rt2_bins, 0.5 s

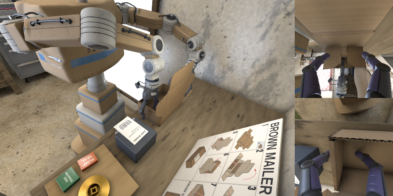R 435 -96 870, 7 -15 -99, 20 97 -13, 60, tips 0 -38 145, 0 38 146. L 491 137 885, -15 -73 -67, 98 -20 0, 86, tips 0 56 146, 0 -46 147. Base. Camera 617 -513 1357, -32 69 -65, 88 47 7

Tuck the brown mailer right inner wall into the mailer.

0 127 128 115 126 129 128 133 128 128 128 128 128 128 127 128 128 128 128 128 125 128 119 128 128 140 126 128 128 128
